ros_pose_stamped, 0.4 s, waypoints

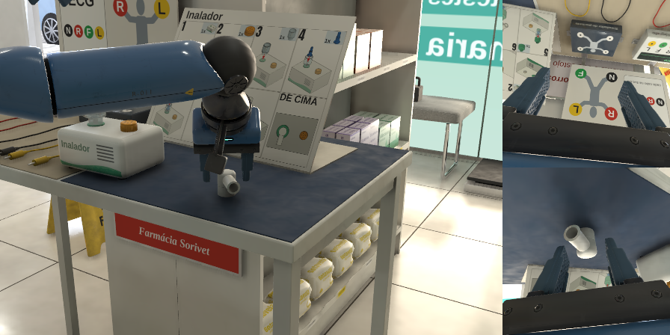R 418 -399 48, 52 23 -82, -41 91 0, 51. L 601 54 295, 55 -17 -82, 29 96 0, 94. Camera -388 -746 349, 89 34 -32, 35 -94 0
right_pose: {position: {x: 0.4178, y: -0.3992, z: 0.0481}, orientation: {x: -0.202, y: 0.933, z: 0.062, w: 0.292}}
right_gripper: {position: 0.0506}
left_pose: {position: {x: 0.6010, y: 0.0542, z: 0.2949}, orientation: {x: 0.142, y: 0.943, z: -0.046, w: 0.298}}
left_gripper: {position: 0.0940}

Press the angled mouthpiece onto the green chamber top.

right_pose: {position: {x: 0.4313, y: -0.3937, z: 0.0272}, orientation: {x: -0.195, y: 0.935, z: 0.061, w: 0.290}}
right_gripper: {position: 0.0458}
left_pose: {position: {x: 0.6006, y: 0.0541, z: 0.2952}, orientation: {x: 0.142, y: 0.943, z: -0.046, w: 0.297}}
